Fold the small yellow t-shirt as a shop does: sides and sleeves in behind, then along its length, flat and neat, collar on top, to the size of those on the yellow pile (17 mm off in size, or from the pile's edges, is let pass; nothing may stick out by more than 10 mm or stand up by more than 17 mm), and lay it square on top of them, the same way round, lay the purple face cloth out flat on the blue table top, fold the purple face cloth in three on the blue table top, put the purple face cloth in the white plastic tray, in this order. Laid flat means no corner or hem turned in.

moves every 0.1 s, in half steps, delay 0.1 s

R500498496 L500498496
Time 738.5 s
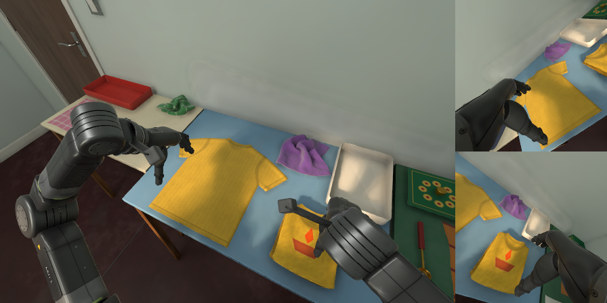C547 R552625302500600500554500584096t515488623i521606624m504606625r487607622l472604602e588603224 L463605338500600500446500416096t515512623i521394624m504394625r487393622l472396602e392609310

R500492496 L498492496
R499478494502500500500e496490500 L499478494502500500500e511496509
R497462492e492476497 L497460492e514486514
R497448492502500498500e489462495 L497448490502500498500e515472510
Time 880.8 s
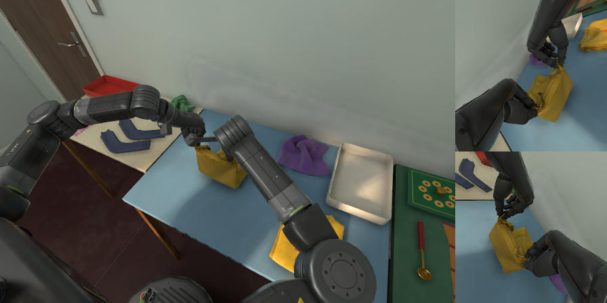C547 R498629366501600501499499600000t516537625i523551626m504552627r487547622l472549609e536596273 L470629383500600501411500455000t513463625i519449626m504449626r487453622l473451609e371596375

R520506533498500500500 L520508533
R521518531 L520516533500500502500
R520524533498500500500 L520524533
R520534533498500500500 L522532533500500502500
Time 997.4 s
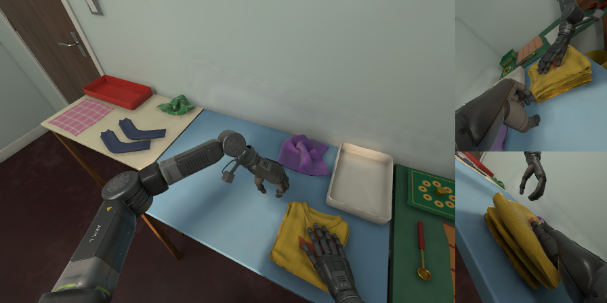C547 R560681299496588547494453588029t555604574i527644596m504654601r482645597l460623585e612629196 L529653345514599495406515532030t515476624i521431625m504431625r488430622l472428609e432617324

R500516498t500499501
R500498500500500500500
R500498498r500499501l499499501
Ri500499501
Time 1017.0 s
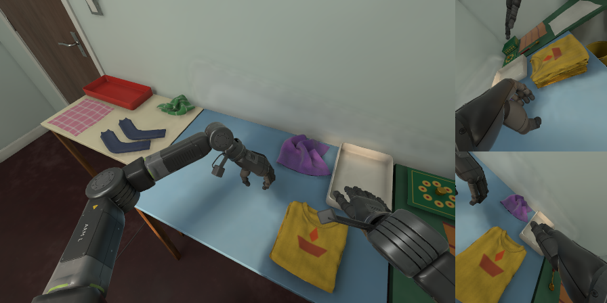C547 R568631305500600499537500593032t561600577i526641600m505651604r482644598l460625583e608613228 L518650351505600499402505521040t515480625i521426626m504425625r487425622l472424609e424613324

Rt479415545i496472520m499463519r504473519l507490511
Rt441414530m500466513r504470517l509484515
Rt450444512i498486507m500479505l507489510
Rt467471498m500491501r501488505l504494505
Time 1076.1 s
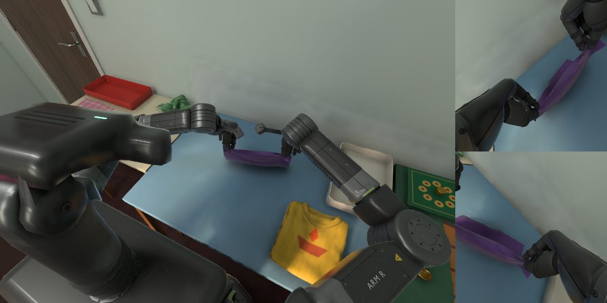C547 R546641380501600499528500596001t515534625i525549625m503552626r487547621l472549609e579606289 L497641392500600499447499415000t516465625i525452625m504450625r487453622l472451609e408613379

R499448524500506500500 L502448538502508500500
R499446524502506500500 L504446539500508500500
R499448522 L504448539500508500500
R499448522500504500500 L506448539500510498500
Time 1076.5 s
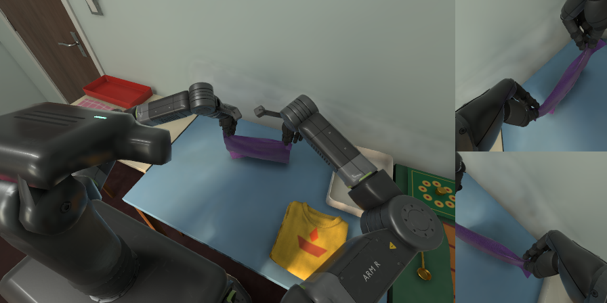C547 R546631385500600500531500595001t515534625i525549625m503552626r487547621l472549609e576601294 L498631400500600500442499418000t516465625i525452625m504450625r487453622l472451609e409608380

R499448522500506500500 L504450539500510498500e508468503
R497446524500506500500 L504448539500510500500
R497448524500506498500 L504448539502510500500
R499448524500504498500 L506446537502510500500
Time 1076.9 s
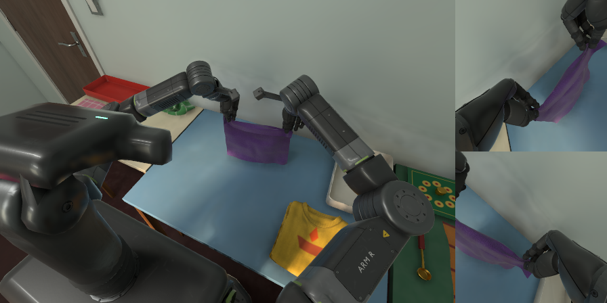C547 R546621390500600499535501594001t515534625i525549625m503552626r487547621l472549609e572596300 L499621408500600500437499423000t516465625i525452625m504450625r487453622l472451609e411602381

R499448522502504500500e477464522 L504446537500508500500
R499446522502506500500 L506446537500508500500
R500444520500506500500 L506446537500508498500
R498446520500506500500 L506446537502508498500
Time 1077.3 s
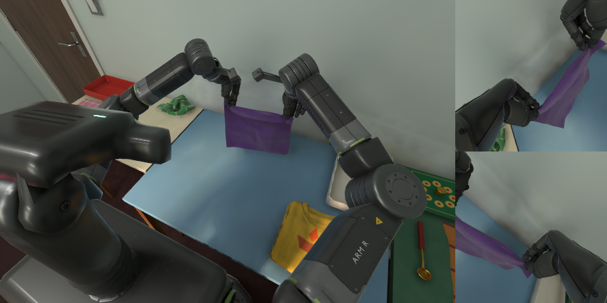C547 R546611395500600499538500592001t515534625i525549625m503552626r487547621l472549609e567589304 L500611416500600499432499426000t516465625i525452625m504450625r487453622l472451609e415595380

R499446522 L506446535502510500500
R500450520502504498500 L504448531502508500500
R501466510500504498500 L502464518500506500500
R500484502
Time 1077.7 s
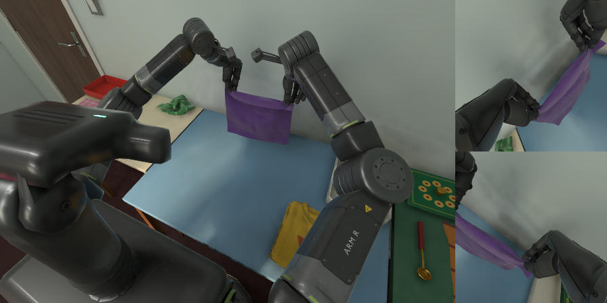C547 R546602399500600500541500591001t515534625i525549625m503552626r487547621l472549609e561583308 L501601422500600500428500430000t516465625i525452625m504450625r487453622l472451609e420590379

hold
hold
hold
hold
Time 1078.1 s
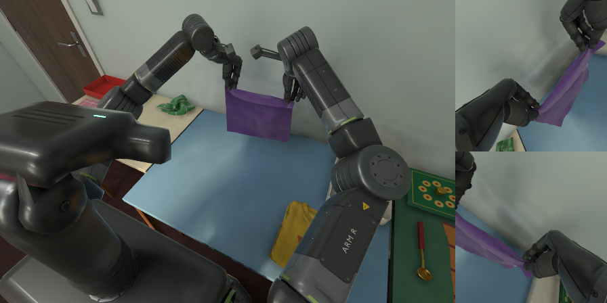C547 R546601399501600499542500591001t515534625i525549625m503552626r487547621l472549609e561583308 L501601423500600500428500430000t516465625i525452625m504450625r487453622l472451609e420589379

L500498498
hold
hold
hold
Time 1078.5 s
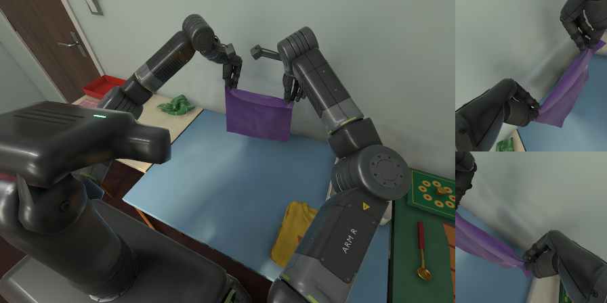C547 R546601399501600499542500591001t515534625i525549625m503552626r487547621l472549609e561583308 L501601423500600500428500430000t516465625i525452625m504450625r487453622l472451609e420589379

hold
hold
hold
hold
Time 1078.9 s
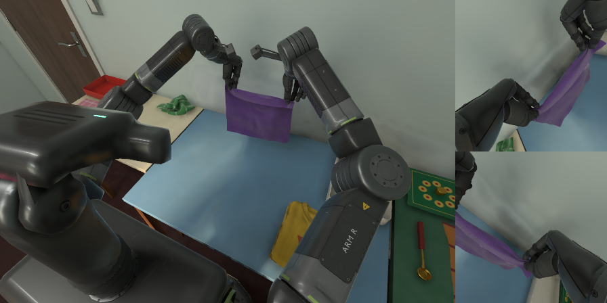C547 R546601399501600499542500591001t515534625i525549625m503552626r487547621l472549609e561583308 L501601423500600500428500430000t516465625i525452625m504450625r487453622l472451609e420589379

L498498498
hold
hold
hold
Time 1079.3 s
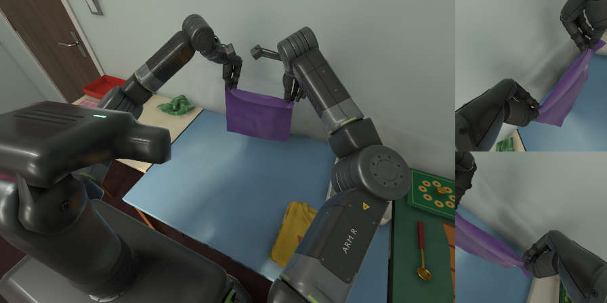C547 R546601399501600499542500591001t515534625i525549625m503552626r487547621l472549609e561583308 L501601423500600500428500430000t516465625i525452625m504450625r487453622l472451609e420590379

hold
hold
hold
hold
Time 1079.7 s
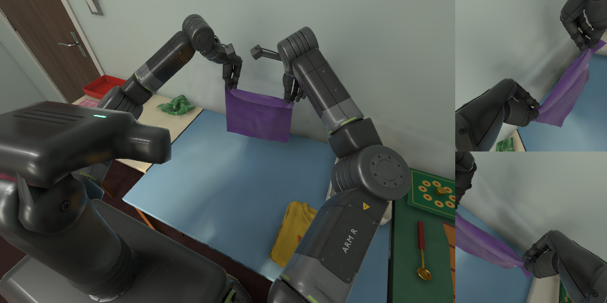C547 R546601399501600499542500591001t515534625i525549625m503552626r487547621l472549609e561583308 L501601423500600500428500430000t516465625i525452625m504450625r487453622l472451609e420590379

hold
R509514513 L509514513
R517530528502500502500 L517530528
R518542532 L520544535
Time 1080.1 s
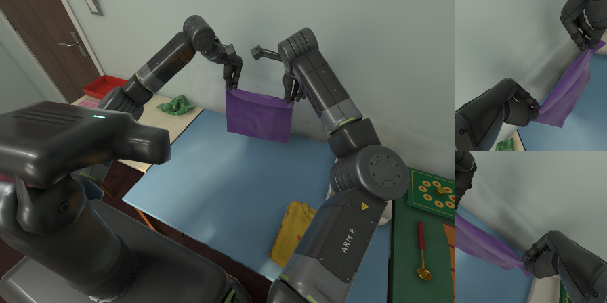C547 R547604402500600500542500591001t515534625i525549625m503552626r487547621l472549609e560584310 L503604425500600500428500430000t516465625i525452625m504450625r487453622l472451609e422591379

R517542528 L517544528
R510542517 L510544517
R505542509 L505542509502500498500
R500546498 L500544500
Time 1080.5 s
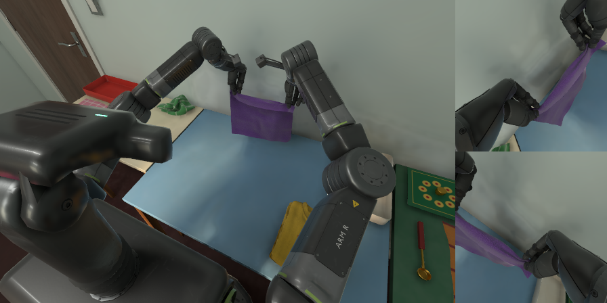C547 R550613407500600500542500591001t515534625i525549625m503552626r487547621l472549609e559589311 L506614430500600500428500430000t516465625i525452625m504450625r487453622l472451609e424595379

R499548492 L497548492
R494550485e517526490 L494548485
R492546479e522522484 L490546481e473526505
R485536472 L485536472
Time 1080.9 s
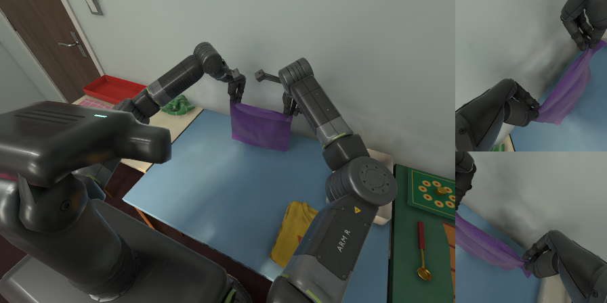C547 R549624405500600500542500591001t515534625i525549625m503552626r487547621l472549609e563594309 L505624428500600500428500430000t516465625i525452625m504450625r487453622l472451609e420601380

R482526464 L480528463
R477520457 L477520457
R476518451 L475518453
R478520451 L476520451
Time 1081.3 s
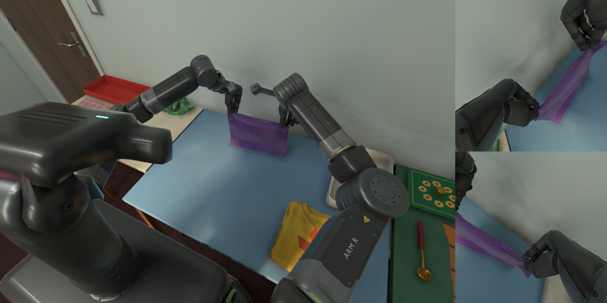C547 R545629397500600500542500591001t515534625i525549625m503552626r487547621l472549609e568598304 L500629421500600500428501430000t516465625i525452625m504450625r487453622l472451609e412606380

R477522455 L477520453
R477524457 L477524457
R479524457 L477524457
R479526457 L477526457
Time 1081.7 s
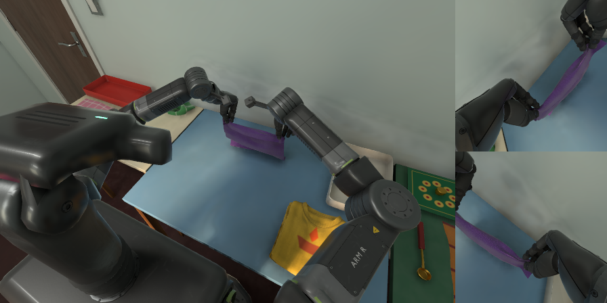C547 R540634388500600500542500591001t515534625i525549625m503552626r487547621l472549609e572602300 L496634412501600500428501430000t516465625i525452625m504450625r487453622l472451609e404610380

R479524457e514510480 L479524457
R479526457500498500500 L479526459
R481526459 L479528459
R480530461500498500500 L481530459
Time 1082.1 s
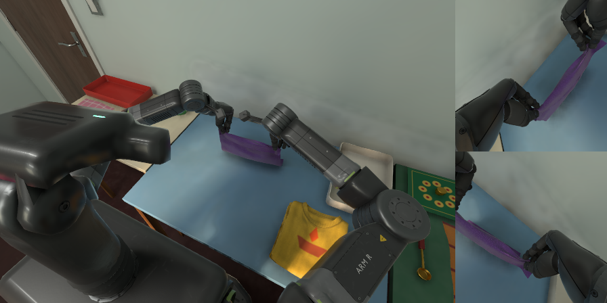C547 R536639380500600501541499591001t515534625i525549625m503552626r487547621l472549609e575605296 L492639404500600500428501430000t516465625i525452625m504450625r487453622l472451609e398613379

R480530461500496500500 L480530461
R480530461 L480530461
R479530459500496500500 L480530461
R480532461498496500500 L480530461e477510493
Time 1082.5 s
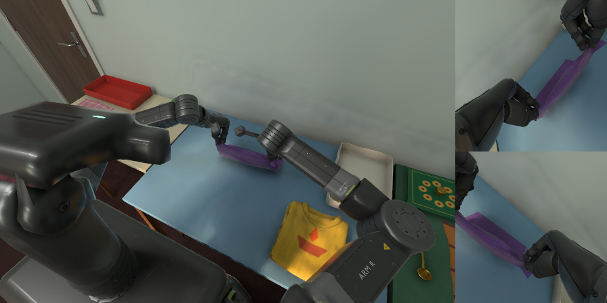C547 R532646373500600501539499592001t515534625i525549625m503552626r487547621l472549609e577609292 L488646396500600500428501430000t516465625i525452625m504450625r487453622l472451609e393617377

R480532461498496500500 L480530461
R480532461500496502500 L480532461
R480530461500496502500e508512483 L480532461
R480532461500496500500 L480534461
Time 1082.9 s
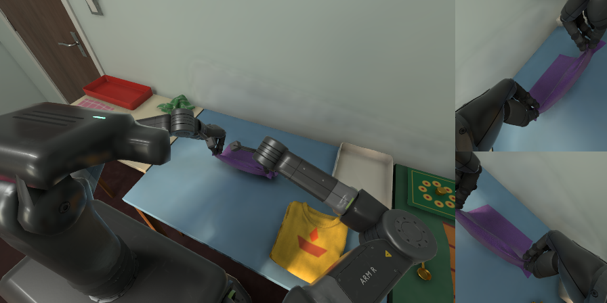C547 R528653365499600500536500593001t515534625i525549625m503552626r487547621l472549609e579612289 L484653389500600500428501430000t516465625i525452625m504450625r487453622l472451609e388620375

R482532464500496500500 L480532463
R482534464500496500500 L480534461
R482532462500496500500 L480532463
R481530459500494500500 L480530461
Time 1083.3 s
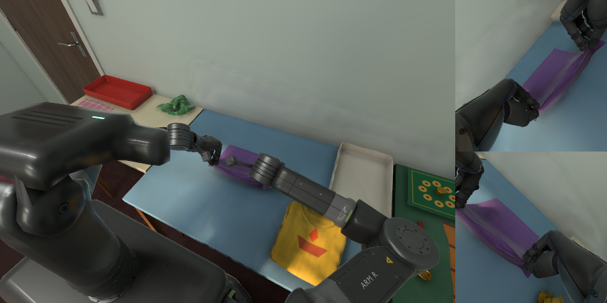C547 R525659358500600501534500594001t515534625i525549625m503552626r487547621l472549609e580616286 L480660382500600500428500430000t516465625i525452625m504450625r487453622l472451609e384623373

R479528459 L479526459
R479524459500494500500 L477524457
R479522457498494500500 L477522459
R479518455500494500500e506508487 L477520457
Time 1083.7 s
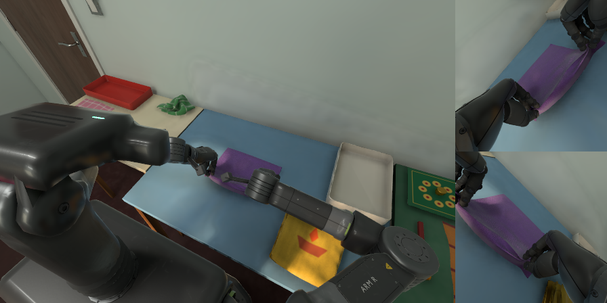C547 R521665350500600500530500595001t515534625i525549625m503552626r487547621l472549609e580620283 L476665373501600500428501430000t516465625i525452625m504450625r487453622l472451609e380626370

R481518455500494500500 L477516459
R487508470 L483508472e489500495
hold
hold
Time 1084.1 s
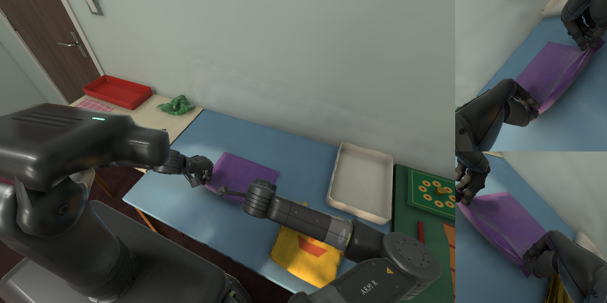C547 R518667344500600501528499596001t515535625i525549625m503552626r487547621l472549609e581621281 L473667368500600500428501430000t516465625i525452625m504450625r487453622l472451609e378627369

hold
hold
R502510502 L502510502
R504522504 L503522506
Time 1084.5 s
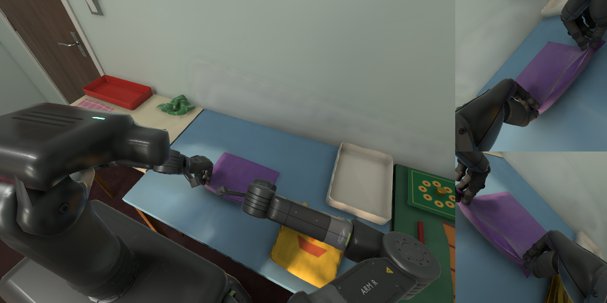C547 R518668345500600501528500596001t515535625i525549625m503552626r487547621l472549609e581621281 L473668368500600500428500430000t516465625i525452625m504450625r487453622l472451609e378627369

R505528505 L503528506
R505526507 L503526506
R505522505 L504522504
R504518502 L502516504
